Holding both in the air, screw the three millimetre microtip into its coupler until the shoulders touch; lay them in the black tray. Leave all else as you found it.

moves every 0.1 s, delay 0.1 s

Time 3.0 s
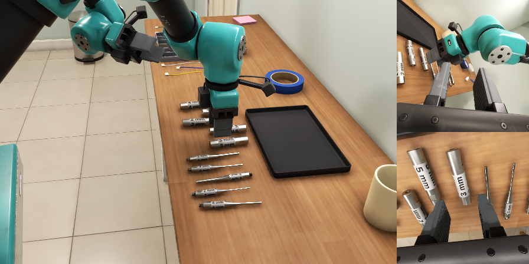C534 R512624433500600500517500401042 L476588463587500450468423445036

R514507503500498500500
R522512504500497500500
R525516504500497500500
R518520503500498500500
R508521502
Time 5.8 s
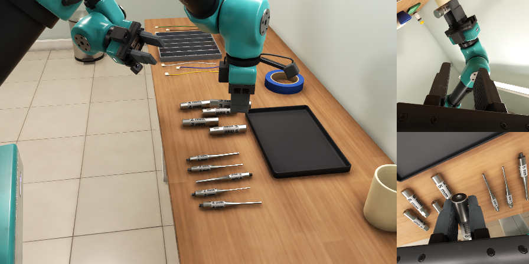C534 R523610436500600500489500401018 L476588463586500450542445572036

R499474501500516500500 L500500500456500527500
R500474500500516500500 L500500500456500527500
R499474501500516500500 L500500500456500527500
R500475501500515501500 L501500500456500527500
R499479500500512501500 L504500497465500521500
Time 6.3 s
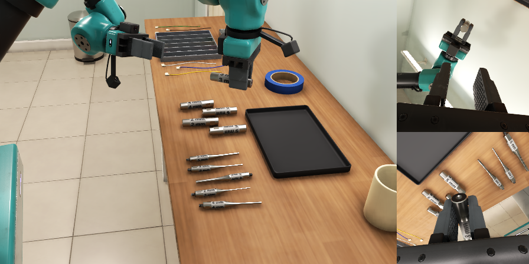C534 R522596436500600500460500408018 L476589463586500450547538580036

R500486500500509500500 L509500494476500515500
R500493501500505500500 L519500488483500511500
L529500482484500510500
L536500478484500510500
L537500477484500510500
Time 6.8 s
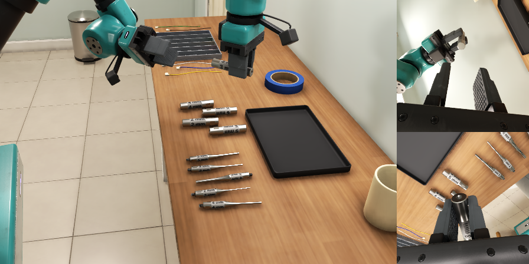C534 R522591436500600500450500414018 L486588457586500449532578554036

L537500477484500510500
L535500479484500510500
L527500484484500510500
L517500490484500510500
L508500495489499507500
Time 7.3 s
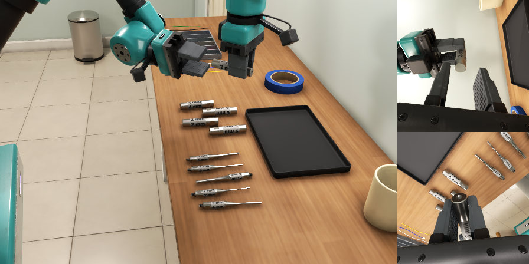C534 R522591436500600500450500414018 L504588447586500449516595526036

L503500498
hold
hold
L500500500487500508496
L500500500474500516500
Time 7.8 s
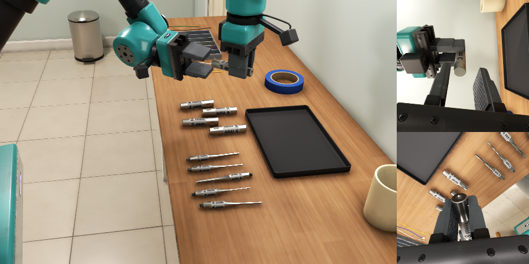C534 R522591436500600500450500414018 L505588446586500450510598518036

L500500500468500519500
L500500500468500519500
L500500500469500519500
L500500500470500519500
L504499498475500516500
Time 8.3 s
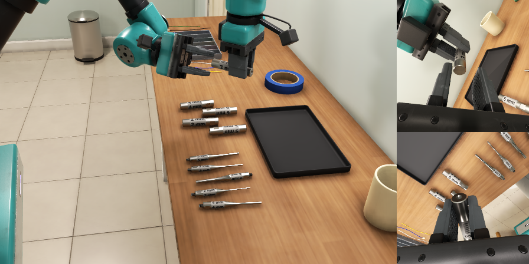C534 R522591436500600500450500414018 L505588446586500450477589460032

L510498495480500512500
L514498492483500510500
L516498491484500510500
L514499492484500510500
L512499494485500509500
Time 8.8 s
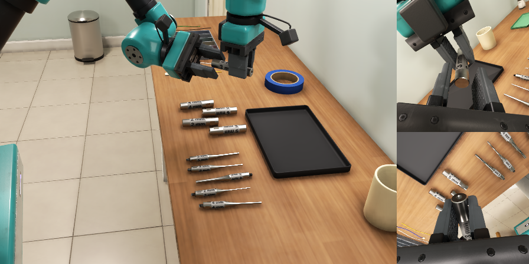C534 R522591436500600500450500414018 L512587443586500449460562432032

L507499497491500506500
L502499499497500502500
hold
hold
L500501500500500500493
L500501500500500500478
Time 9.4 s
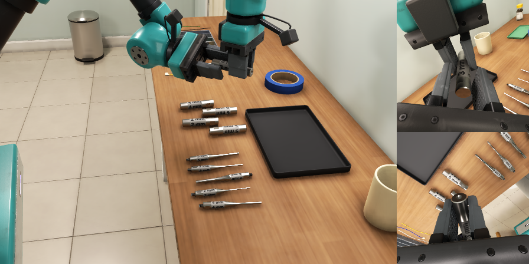C534 R522591436500600500450500414018 L514587441586500450456550425032

hold
hold
hold
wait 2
R500500500500500500514
hold
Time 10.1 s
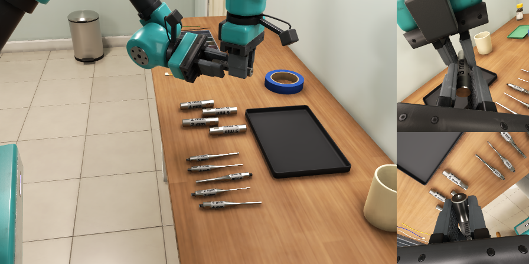C534 R522591436500600500450500414018 L514587441586500450456550425018

hold
hold
R503500497 L497500502
R510500494 L491500506
R509504488500497500510 L481500512
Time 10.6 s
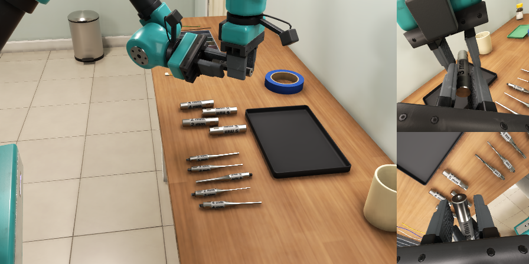C534 R523591436500600500450500414032 L514588442586500450456550425018

R502511480500492500500 L469500520
R489517475500488500500 L461499524
R476521475500484500500 L459500525
R468524478500482499500 L465500521
R467526478499482499500 L476500515
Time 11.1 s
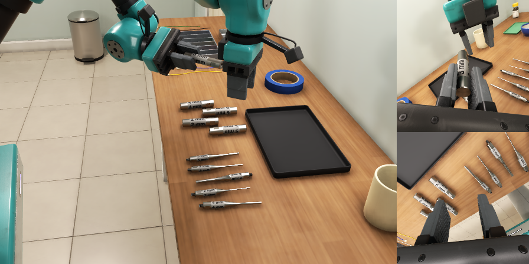C534 R520598425500600500465500406042 L497588452586500450456550425018

R470529480499483500500 L487500508
R473532482500483501500 L495500503
R476534483500482500500
R479534486500483500500
R483530490500486500500
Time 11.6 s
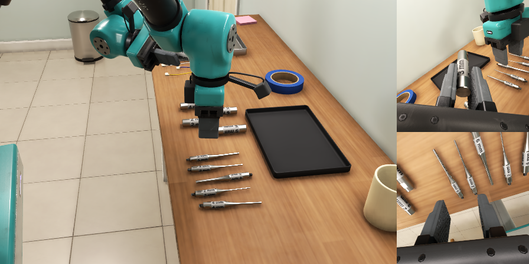C534 R504614415500600500498500400042 L490588456586500450456550425018

R489522493500491500500
R495511496500495500500
R499505498
R500501500
hold
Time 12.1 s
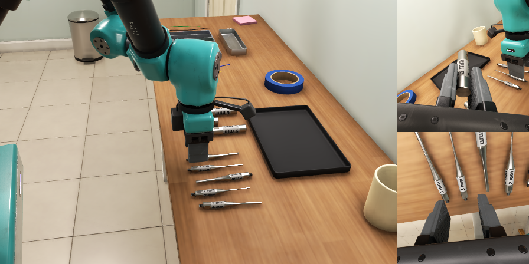C534 R499624411500600500514500401042 L490588456586500450456550425018

hold
R503504500500500500476
R506510500500499500500
R507516500
R507520500500499500500
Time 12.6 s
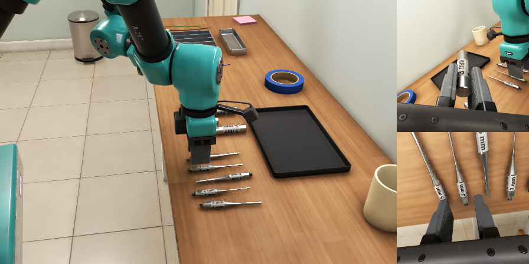C534 R501627411500600500515500401028 L490588456586500450456550425018

R504520500
R501517500
R500512500
R500508500
R500503500
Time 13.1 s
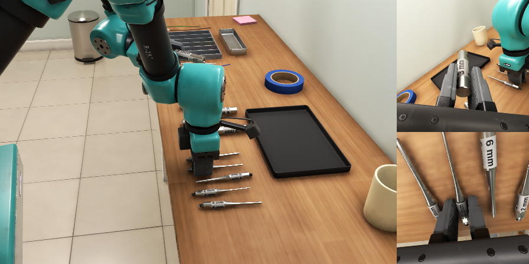C534 R502636411500600500515500401018 L490588456586500450456550425018

hold
hold
R500502500500500500482
hold
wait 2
R500502500
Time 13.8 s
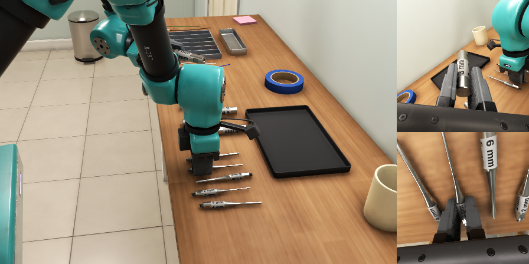C534 R502636411500600500516500401011 L490588456586500450456550425018

hold
R500497500
R500489500
R502475503500502500500
R506462508500506500500
R511458513500510500500
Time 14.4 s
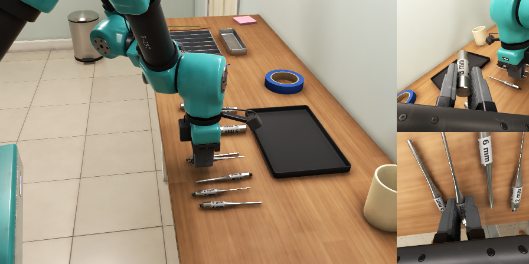C534 R503628412500600500513500401011 L490588456586500450456550425018

R516461519500515500500
R518465523500518501500
R519466524500519500500
R519467523500519500500 L502499499
R519466524500519500500 L506499496
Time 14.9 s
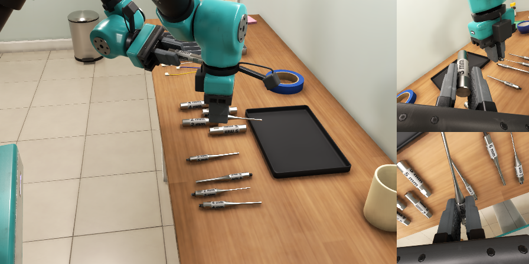C534 R512608423500600500482500402011 L490588456586500450456550425018

R519468523500518500500 L512500492
R519468523500518500500 L518500489
R516473519500515500500 L519499488
R511481514500511500500 L515499491
R506490508500506500500 L508499495
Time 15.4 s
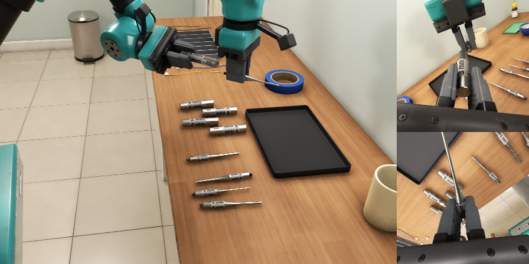C534 R521592435500600500453500412011 L498587451586500449456550425018

R503496503 L503500498
hold
hold
hold
L504500498
L507500496
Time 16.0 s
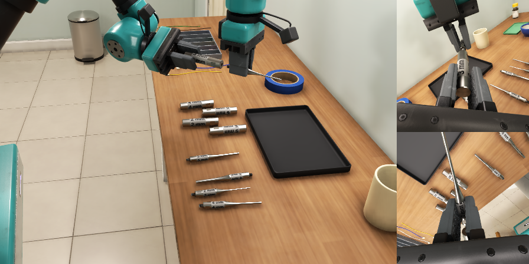C534 R522590436500600500450500414011 L499587450586500450456550425018

L507500495
L505499497
L504500498
L503500498
hold
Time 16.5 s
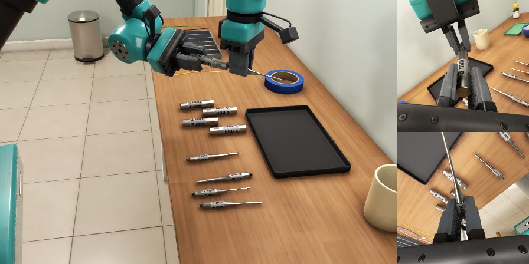C534 R522590436500600500449500414011 L502587448586500449456550425018

hold
hold
L502500500519500488500
L502500500538500477500
L501500499545500473500
L501499499545500472500
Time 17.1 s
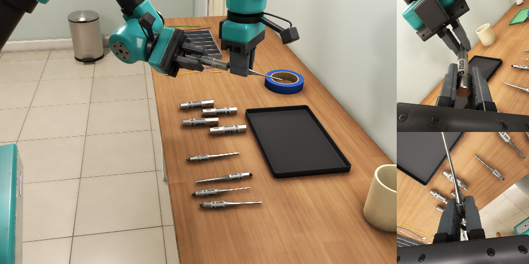C534 R522590436500600500449500414011 L503587448586500449466575443018

L501500499545500472500
L501500500545500472500
L501500499545500472500
L501500499546500471500
L501500499546500471500
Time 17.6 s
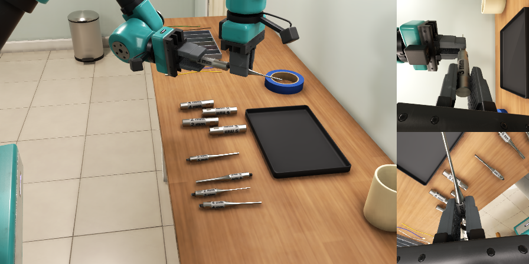C534 R522590436500600500450500414011 L503587448586500449513597522018

L501500500545500472500
L501500500545500472500
L501500500545500472500
L501500499545500472500
L501500500546500471500
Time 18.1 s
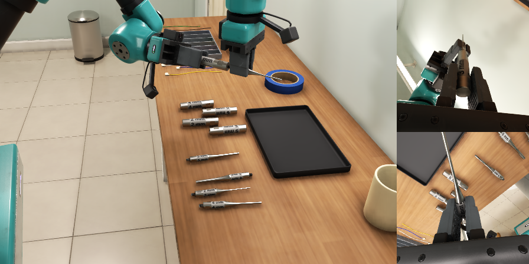C534 R522590436501600499449500414011 L503587448586500450548531582018

L501500500545500472500
L501500500545500472500
L500500500545500472500
L500500500545501472500
L500500501545501472500
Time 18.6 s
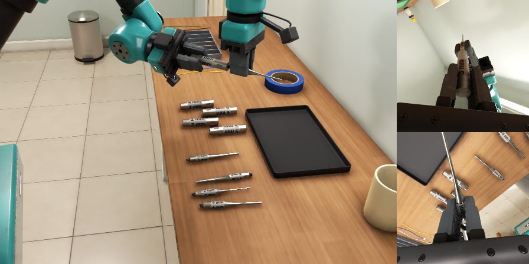C534 R522590436501600500449500414011 L502587448586500450539437567018

L500500501545500472500
L500500500545500472500
L500500500545500472500
L500500501545500472500
L500500501545500472500
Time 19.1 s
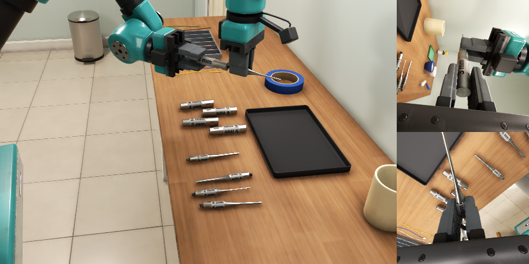C534 R522590436500600500449500414011 L502587448586500450495401491018

L499499501545500472500
L499499501545500472500
L499499501544500473500
L499500501531500481500
L499500501514500491500
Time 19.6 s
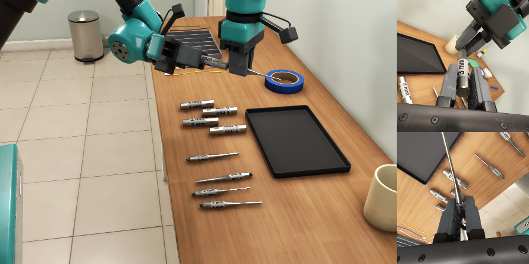C534 R522590436500600500449500414011 L502587448586500450455454423018

hold
hold
L500499500499500501510
L501499500495500503509
L501500500479500512500
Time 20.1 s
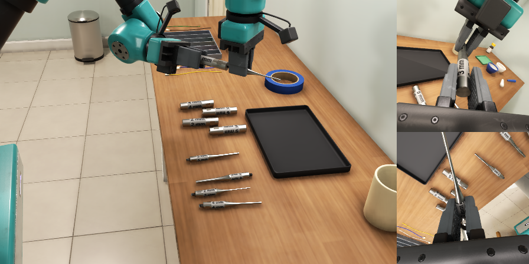C534 R522590436500600500449500414011 L502587448586500450453467418021

L500501500463500522500
L500500500456500527500
L500500500456500527500
L500500500456500527500
L500500500455501528500
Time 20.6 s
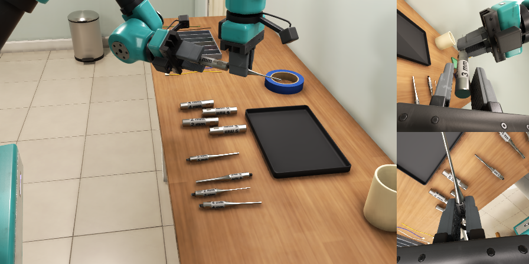C534 R522590436500600500450500413011 L502587448586500450476412458027

L500500500456501527500
L500500500456500527500
L500500500456500528500
L500500500456500528500
L500500500455500528500
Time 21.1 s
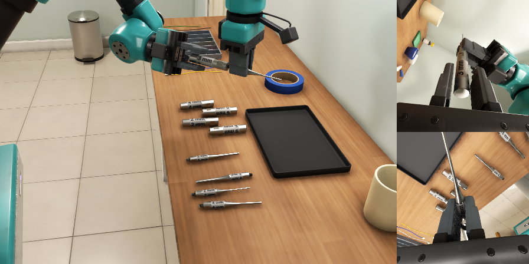C534 R522590436500600500450500414011 L502587448586500449523411539027

L500500499456499527500
L500500500455499527500
L500500500455500527500
L500500500455500527500
L500500500455500528500
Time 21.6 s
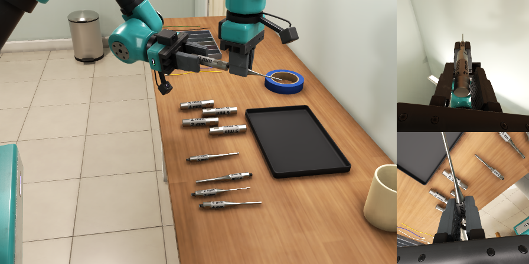C534 R522590436500600500450500414011 L502587448586500449550489586027

L500500500456500528500
L500500500456500527500
L500500500455500527500
L500500500455500528500
L500500500455500528500
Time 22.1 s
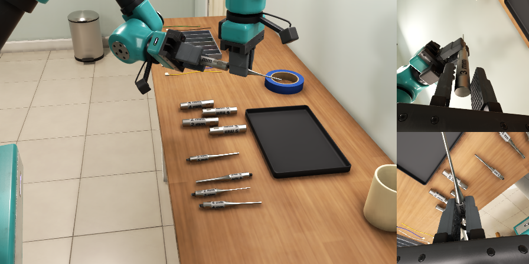C534 R522590436500600500450500414011 L502587448586500449533577555027

L500500500456500527500
L500500500456500527500
L500500500455500528500
L500500500456500528500
L500500500455500528500
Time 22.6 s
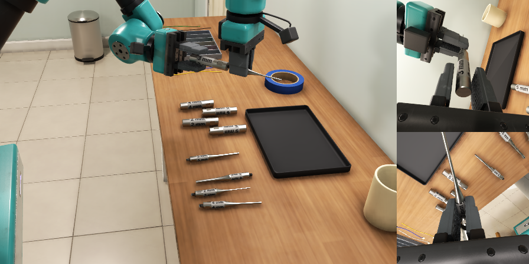C534 R522590436500600500450500414011 L502587448586500449486596475027

L500500500456500527495
L500500500468500520500
L500500500485500509482
hold
L500500500502500499500
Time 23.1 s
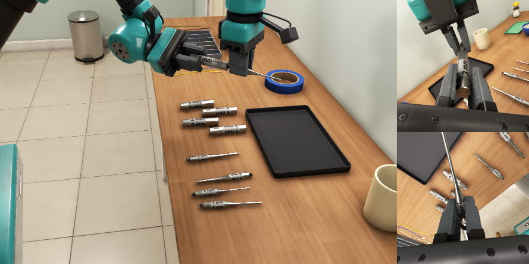C534 R522590436500600500449500414011 L502587448586500449456551426019

L500499500516500490500
L500500500532500480500
L501500500542500474500
L500500500544500473500
L500500500544500473500
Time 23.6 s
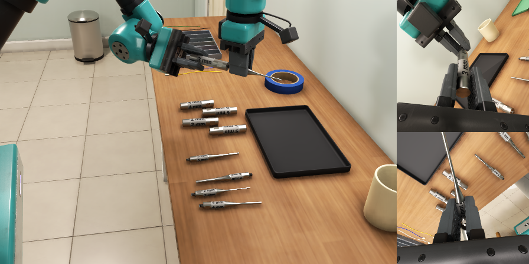C534 R522590436500600500450500414011 L502587448586500449473585455018

L500500500544500472500
L500500500545500472500
L500499500545500472500
L501499500545500472500
L501500500545500472500
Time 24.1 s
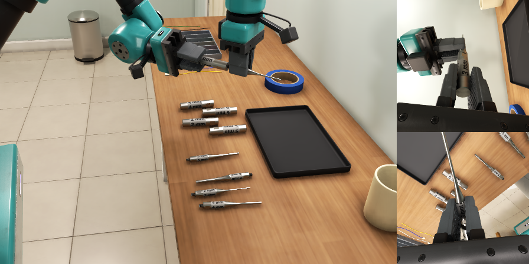C534 R522590436500600500450500414011 L502587448586501450521591536018

L500500500544500472500
L500500500544500472500
L500500500544501472500
L500500500544501472500
L500500500544500472500
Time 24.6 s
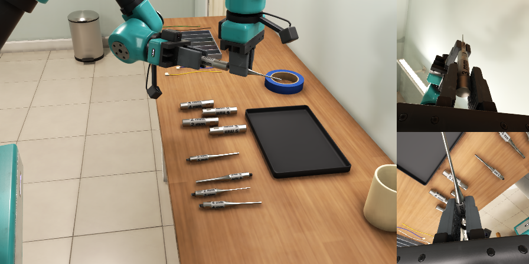C534 R522590436500600500449500414011 L502587448586500450550515585018

R500499500501499501500 L500499500544500472500
L500499500545501472500
L500500500545501472500
L500500500545500472500
L500500500545500472500
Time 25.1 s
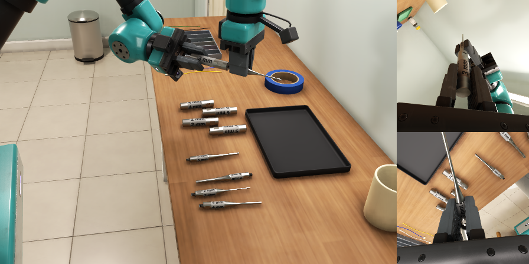C534 R522590436500600500449500414011 L503587448586500450534426558018

L500500500544501473500
L501500501544501472500
L500500500544500472500
L500500500545500472500
L500500500545500472500
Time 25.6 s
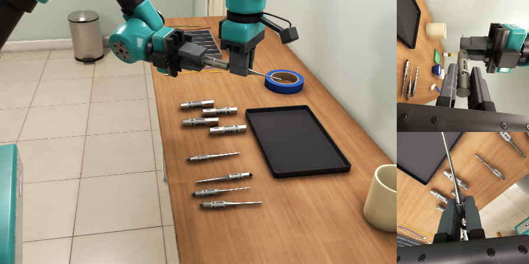C534 R522590436500600500449500414011 L503587448586500449487403479018

L500500500544500472500
L500500500544500472500
L500500500536500478500
L500500500518500489500
hold
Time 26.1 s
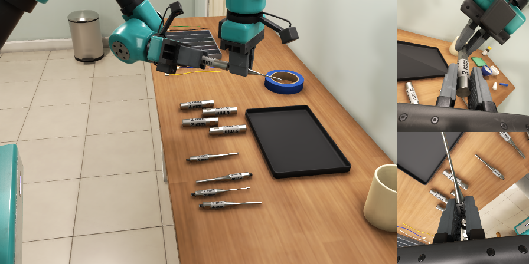C534 R522590436500600500450500414011 L503587448586500450453462420018

L500500501501501499500
hold
L500500500
L500500500499500500510
L500500500498500501509
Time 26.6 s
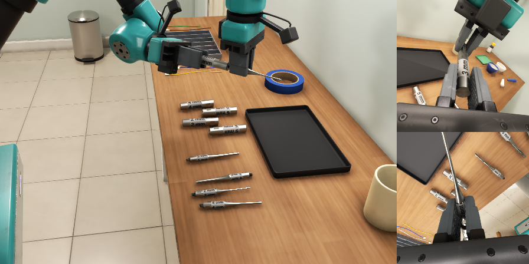C534 R522590436500600500449500414011 L503587448586500449452468418018

L501500500489500506500
R500500500 L501500500473500516500
L500500500461500524500
L499500500456500528500
L500500499455500528500
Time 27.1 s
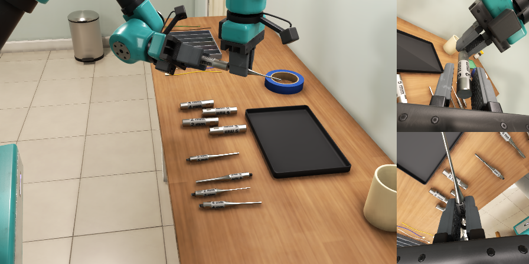C534 R522590436500600500450500413011 L503587448586500450463432437027

L500500500455500527500
L500500500455500527500
L500500500456500527500
L500500500455500528500
L500500500455500528500
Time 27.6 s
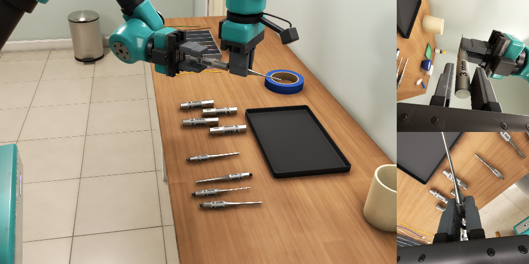C534 R522590436500600500450500413011 L503587448586500450508401513027

L500500500456500527500
L500500500456500527500
L500500500455500527500
L500500500455500528500
L500500500456500527500
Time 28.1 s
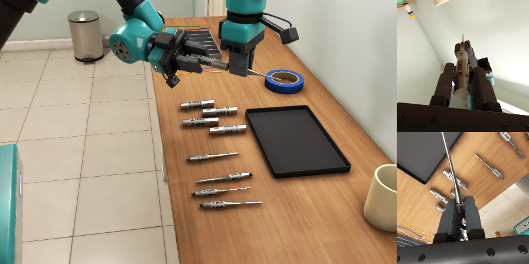C534 R522590436500600500450500413011 L503587448586500449546459579027

L500500500455500527500
L500500500456500528500
L500500500455500528500
L500500500456500527500
L500500500456500527500
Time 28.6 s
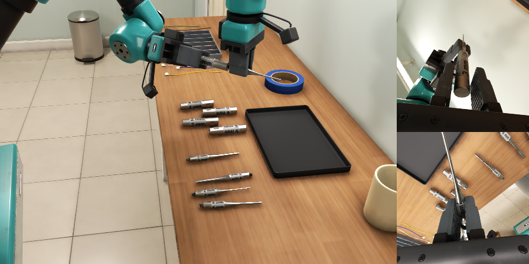C534 R522590436500600500450500413011 L503587448586500449543553573027

L500500500456500528500
L500500500455500528500
L500500500456500527500
L500500500456500527500
L500500500455500528500
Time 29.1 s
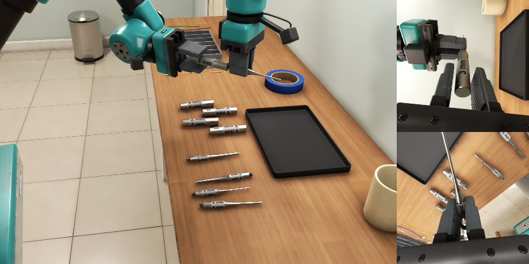C534 R522590436500600500450500413011 L503587448586500449502600503027

L500500500455500528500
L500500500455500528500
L500500500459500525495
L500500500475500516500
L500500500490500506483
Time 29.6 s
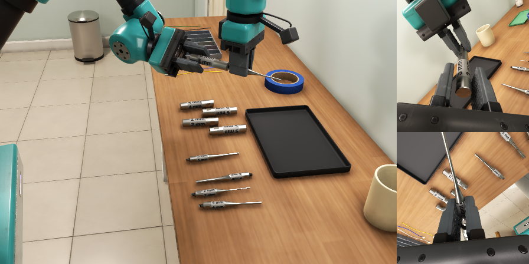C534 R522590436500600500450500413011 L503587448586500449460560431027

L500500500499500501500
L500500500506500497500
L500500500522500486500
L500500500537500477500
L500500500544500473500
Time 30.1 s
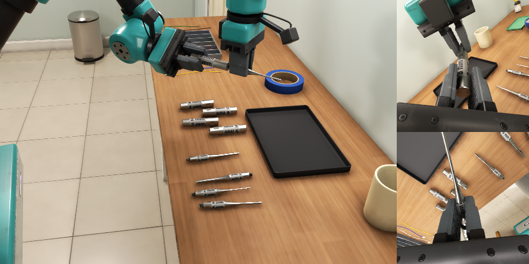C534 R522590436500600500450500413011 L503587448586500449462565435018

L500500500545500472500
L501500500544500472500
L500500500545500472500
L500500500544500472500
L500500500544500472500
